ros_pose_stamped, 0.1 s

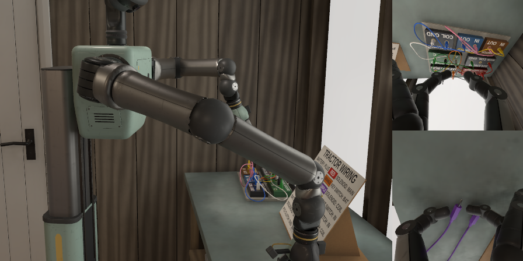R 593 -305 1, -4 9 -100, -33 94 10, 26, tips 0 -22 127, 23 100 131, 0 22 131, -23 101 131. L 477 440 237, 34 17 -93, -20 98 10, 22, tips 0 20 145, 23 -103 129, 0 -19 146, -23 -103 129. Base. Camera 409 -1327 606, -8 98 -19, 100 8 1
right_pose: {position: {x: 0.5929, y: -0.3053, z: 0.0007}, orientation: {x: 0.170, y: -0.984, z: -0.049, w: 0.010}}
right_gripper: {position: 0.0259}
right_thumb: {thumb_x: 0.0000, thumb_y: -0.0220, thumb_z: 0.1273}
right_index: {index_x: 0.0230, index_y: 0.1000, index_z: 0.1315}
right_middle: {middle_x: 0.0000, middle_y: 0.0217, middle_z: 0.1310}
right_ring: {ring_x: -0.0230, ring_y: 0.1011, ring_z: 0.1306}
left_pose: {position: {x: 0.4767, y: 0.4397, z: 0.2374}, orientation: {x: -0.087, y: 0.978, z: 0.069, w: 0.179}}
left_gripper: {position: 0.0216}
left_thumb: {thumb_x: 0.0000, thumb_y: 0.0204, thumb_z: 0.1449}
left_index: {index_x: 0.0230, index_y: -0.1025, index_z: 0.1293}
left_middle: {middle_x: 0.0000, middle_y: -0.0189, middle_z: 0.1464}
left_ring: {ring_x: -0.0230, ring_y: -0.1028, ring_z: 0.1289}
base: {forward: 0.0000, left: 0.0000, turn_left: 0.000}

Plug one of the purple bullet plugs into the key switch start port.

right_pose: {position: {x: 0.5916, y: -0.3045, z: -0.0016}, orientation: {x: 0.170, y: -0.984, z: -0.051, w: 0.011}}
right_gripper: {position: 0.0222}
right_thumb: {thumb_x: 0.0000, thumb_y: -0.0195, thumb_z: 0.1293}
right_index: {index_x: 0.0230, index_y: 0.1030, index_z: 0.1295}
right_middle: {middle_x: 0.0000, middle_y: 0.0182, middle_z: 0.1310}
right_ring: {ring_x: -0.0230, ring_y: 0.1035, ring_z: 0.1290}
left_pose: {position: {x: 0.4772, y: 0.4395, z: 0.2372}, orientation: {x: -0.087, y: 0.978, z: 0.069, w: 0.178}}
left_gripper: {position: 0.0213}
left_thumb: {thumb_x: 0.0000, thumb_y: 0.0206, thumb_z: 0.1448}
left_index: {index_x: 0.0230, index_y: -0.1029, index_z: 0.1292}
left_middle: {middle_x: 0.0000, middle_y: -0.0191, middle_z: 0.1465}
left_ring: {ring_x: -0.0230, ring_y: -0.1024, ring_z: 0.1294}
base: {forward: -0.0001, left: 0.0003, turn_left: 0.000}
